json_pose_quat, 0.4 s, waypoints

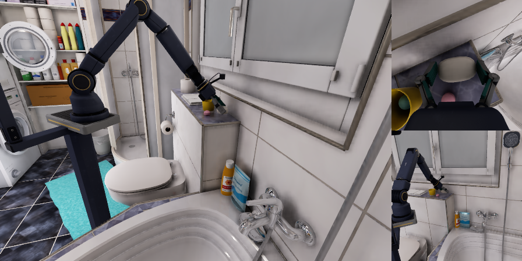R 508 399 983, 63 25 -73, 37 -93 0, 82. Camera 793 -399 1230, -44 81 -39, 88 48 1
{"arm": {"position": [0.508, 0.399, 0.983], "rotation": [0.069, -0.914, -0.175, -0.359], "gripper": 0.082}}

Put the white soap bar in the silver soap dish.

{"arm": {"position": [0.508, 0.400, 1.005], "gripper": 0.073}}
